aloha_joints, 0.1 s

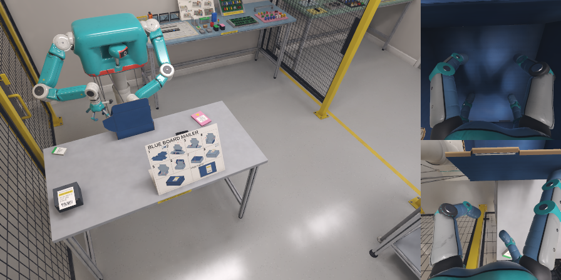R joints 33 42 -50 121 52 -102 115, 336 -207 966, 1 -2 -100, 68 -74 2, 46, tips 0 -30 111, 98 0 107, 0 30 111, -96 0 108. L joints 55 11 -77 73 -123 77 115, 394 9 865, -1 0 -100, 74 67 -1, 99, tips 0 56 123, 56 0 123, 0 -55 123, -58 0 123. Torso joints 612. Base. Camera 1775 -200 2185, -59 33 -74, 44 90 5
[0.966, 0.187, -1.346, 1.268, -2.139, 1.346, 2.015, 0.78, 0.000, 0.056, 0.123, 0.056, 0.000, 0.123, 0.000, -0.055, 0.123, -0.058, 0.000, 0.123, 0.572, 0.740, -0.868, 2.104, 0.916, -1.777, 2.008, 0.37, 0.000, -0.030, 0.111, 0.098, 0.000, 0.107, 0.000, 0.030, 0.111, -0.096, 0.000, 0.108, 0.612, 0.000, 0.000, 0.000]

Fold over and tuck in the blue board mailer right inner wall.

[0.954, 0.181, -1.360, 1.248, -2.147, 1.331, 2.003, 0.79, 0.000, 0.056, 0.123, 0.052, 0.000, 0.125, 0.000, -0.056, 0.123, -0.049, 0.000, 0.124, 0.725, 0.659, -1.009, 1.988, 1.004, -1.785, 2.105, 0.37, 0.000, -0.030, 0.111, 0.099, 0.000, 0.106, 0.000, 0.030, 0.111, -0.096, 0.000, 0.108, 0.611, 0.000, 0.000, 0.000]
